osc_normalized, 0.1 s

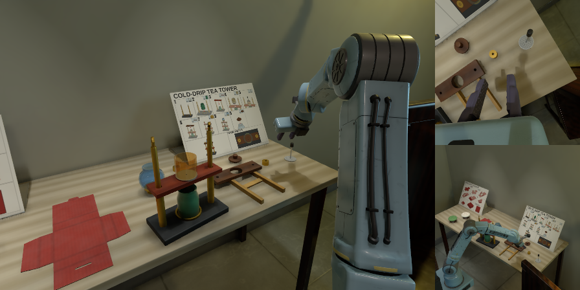R 547 -363 151, 53 -20 -82, -35 -94 1, 35. Camera -17 282 477, 78 -48 -40, -52 -85 -1

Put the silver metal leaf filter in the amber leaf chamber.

[0.050, -0.117, -0.056, -0.003, -0.011, -0.057, 0.02]
